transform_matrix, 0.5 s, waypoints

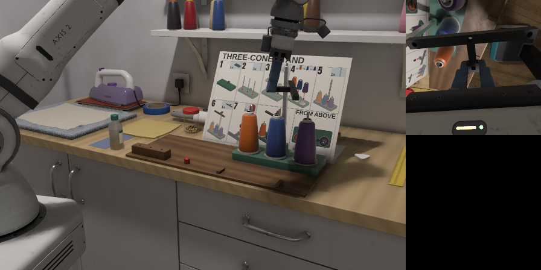R 510 -430 236, -1 17 -98, -99 -11 -1, 19. Camera -449 -511 421, 92 24 -31, 25 -97 -1
matrix: 0.110 -0.994 -0.013 0.510 -0.979 -0.111 0.174 -0.430 -0.174 -0.006 -0.985 0.236; gripper: 0.019

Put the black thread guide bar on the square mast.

matrix: -0.591 -0.799 0.107 0.563 -0.786 0.601 0.143 -0.437 -0.178 0.000 -0.984 0.276; gripper: 0.000
